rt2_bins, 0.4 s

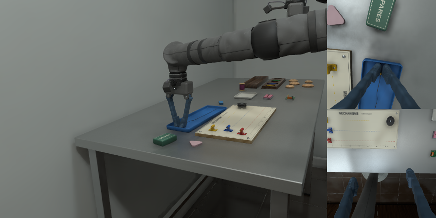R 400 -115 1118, 0 0 -100, 19 -98 0, 124. L 724 182 880, 0 0 -100, 100 -6 0, 4. Camera 254 993 1181, 54 -81 -25, -84 -54 -6

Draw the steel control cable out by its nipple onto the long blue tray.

0 128 128 128 128 128 128 0 128 128 128 129 128 128 216
